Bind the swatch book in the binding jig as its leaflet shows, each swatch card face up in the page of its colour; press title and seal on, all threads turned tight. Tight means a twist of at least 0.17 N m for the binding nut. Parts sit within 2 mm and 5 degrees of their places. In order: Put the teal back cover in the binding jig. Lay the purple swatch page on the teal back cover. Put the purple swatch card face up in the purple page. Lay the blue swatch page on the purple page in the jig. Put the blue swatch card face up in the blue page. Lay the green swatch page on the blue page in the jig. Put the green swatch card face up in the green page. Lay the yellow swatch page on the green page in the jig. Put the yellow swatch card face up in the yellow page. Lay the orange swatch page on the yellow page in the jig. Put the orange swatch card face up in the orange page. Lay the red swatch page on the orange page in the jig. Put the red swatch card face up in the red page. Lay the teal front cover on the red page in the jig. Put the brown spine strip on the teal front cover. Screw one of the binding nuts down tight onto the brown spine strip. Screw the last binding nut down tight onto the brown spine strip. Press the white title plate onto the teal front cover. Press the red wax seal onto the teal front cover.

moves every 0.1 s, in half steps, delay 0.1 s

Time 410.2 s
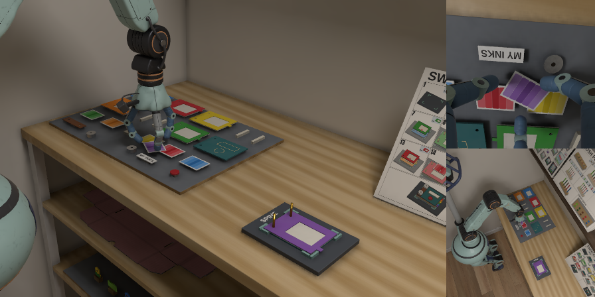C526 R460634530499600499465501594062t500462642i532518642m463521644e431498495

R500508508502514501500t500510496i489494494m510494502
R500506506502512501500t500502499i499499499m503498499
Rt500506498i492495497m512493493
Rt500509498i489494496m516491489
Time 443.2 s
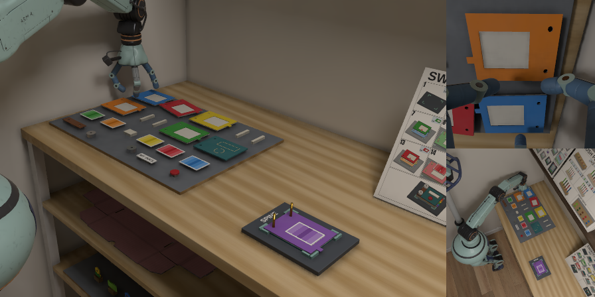C526 R435632610499600498469501595089t500464637i531518637m425543645e415540532

hold
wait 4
R513500506503498497500
R527502509504498493500
R532504511505498491500
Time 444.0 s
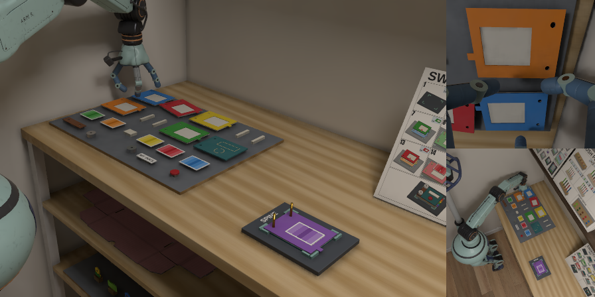C526 R437632611501600500468501595090t500464637i531518637m424544644e415540532

R530502512504496493500
R519500507504498495500
hold
hold
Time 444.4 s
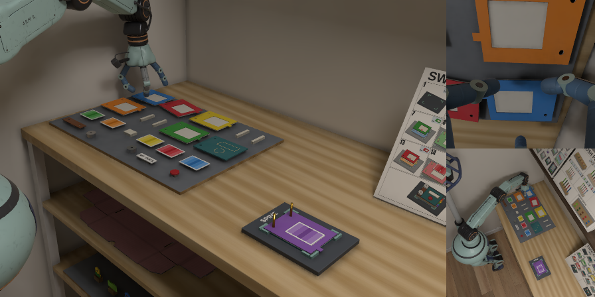C526 R443633613506600502467500594090t500464637i531518637m424544644e416542532

hold
hold
R499518502
R499532502
R500536500
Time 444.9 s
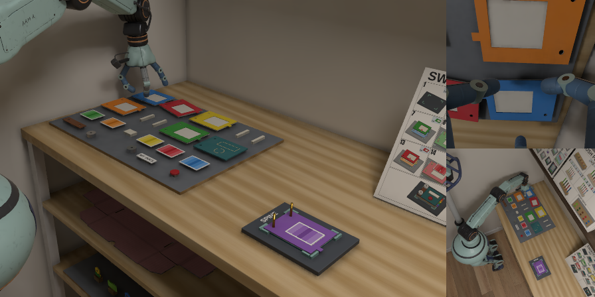C526 R442634613506600502467500594090t500464637i531518637m423544644e416543532

R500530500
R500520500
R500512500
R500506500
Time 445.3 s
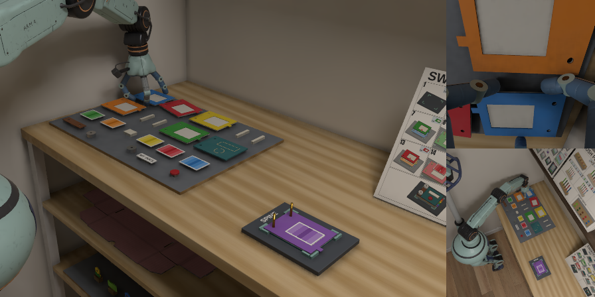C526 R442641613506600502467500594090t500464637i531518637m423544644e416547533

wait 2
Rm506496502
hold
Rm506496502
Rm507496502
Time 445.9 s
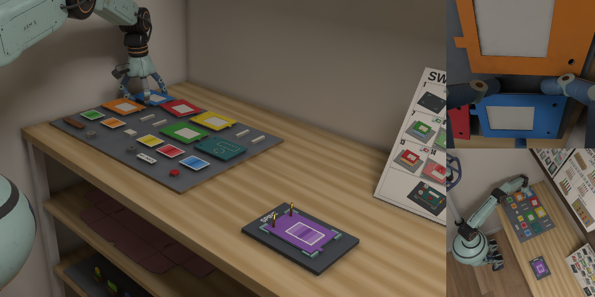C526 R442641613506600503467499594087t500465637i530517636m427542645e416548533

Rm509495502
Rm510495503
R500502500500498500500m512494503
hold
R500502500500500500500
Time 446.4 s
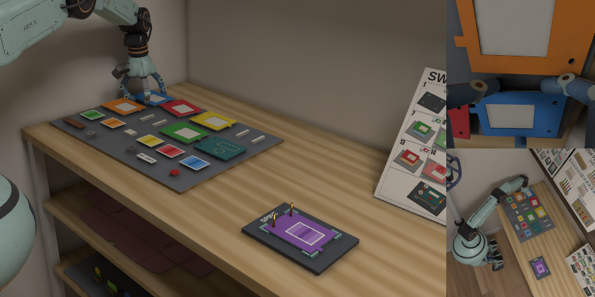C526 R442641613506600503467499594085t500464637i531517636m431540646e416547533

Rm500499501
Rm500499502
Rm501498503
Rm503497503
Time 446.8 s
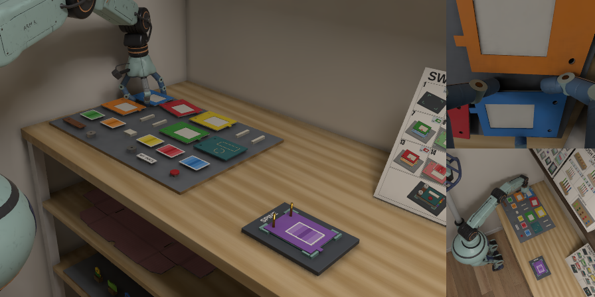C526 R442641613506600503467499594085t500464637i531517636m430540646e416547533

R500496500m506496503
R500488500m507495502
R500480500
R500476500
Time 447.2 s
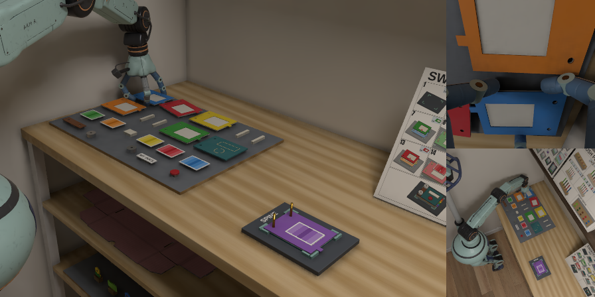C526 R442640613506600503467499594085t500464637i531517637m431539647e416546533

R500484500
hold
hold
Rm503499499
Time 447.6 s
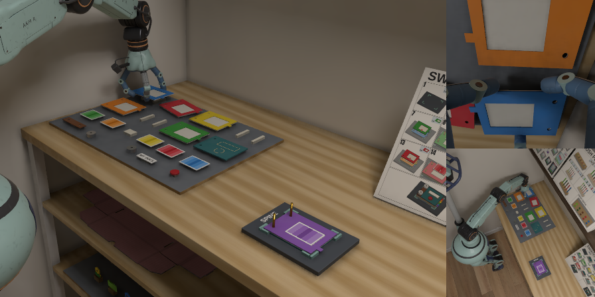C526 R442637613506600503467499594085t500464637i531517637m431539647e416544533

Rm501501498
Rm500502498
Rm504499500
Rm508497502
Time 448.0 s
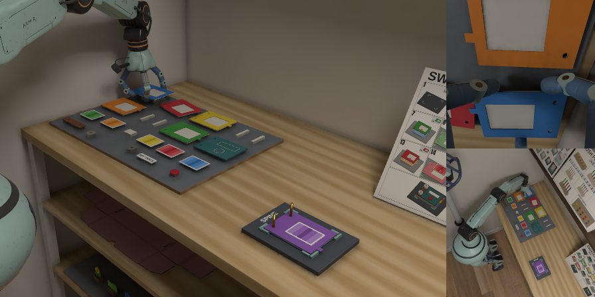C526 R442637613506600503467499594086t500464637i531517637m430541645e416544533

Rm511494504
hold
hold
Rm502496502
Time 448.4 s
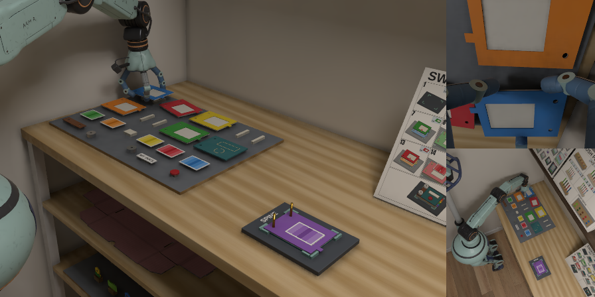C526 R442637613506600503467499594084t500464637i532516637m433540646e416544533

Rm502494503
Rm503493504
Rm506492504
Rm510493504
